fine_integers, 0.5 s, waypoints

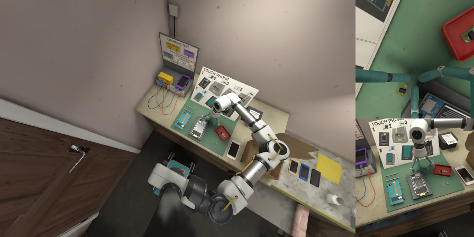R 565 -64 815, 0 0 -100, -100 8 0, 17, tips 0 -15 168, 13 8 167, -13 8 168. Camera 134 18 1755, 32 17 -93, 45 -89 -1
56527,-6429,81482,21322,-23015,-20,1701,0,-1501,16760,1293,766,16743,-1257,759,16754

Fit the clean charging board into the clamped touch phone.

58541,-1586,80365,22846,-21585,26,1704,0,-1449,16755,1371,803,16732,-1301,766,16766
